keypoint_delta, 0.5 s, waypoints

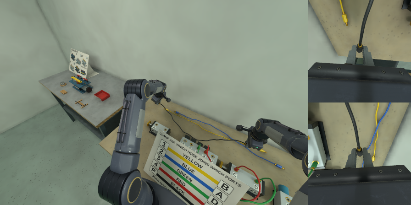R 555 656 346, 19 97 14, 41 -20 89, 16. L 33 657 715, -2 94 33, -73 21 -65, 16. Base. Camera 795, 0 68 74, 100 0 0

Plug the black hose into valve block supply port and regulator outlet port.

R600438367429483579418485550 L568433394600496453575499434 B500500500
